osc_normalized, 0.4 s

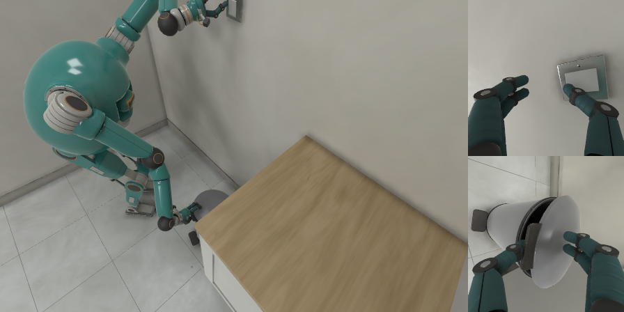R 459 -270 412, 43 57 -70, 45 54 71, 55, tips 0 -37 145, 12 35 146, -12 35 147. L 557 189 1293, 81 50 31, 7 45 -89, 54, tips 0 36 145, 12 -35 147, -12 -35 147. Camera 604 -762 1531, 4 63 -78, 100 3 8

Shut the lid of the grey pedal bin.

[-0.058, -0.032, -0.180, 0.038, -0.050, 0.021, 0.12, 0.000, 0.000, 0.006, 0.000, 0.000, 0.000, 0.000, 0.000, 0.000, 0.000, 0.000, 0.000, 0.000, 0.000, 0.000, 0.13, 0.000, 0.000, 0.000, 0.000, 0.000, 0.000, 0.000, 0.000, 0.000]
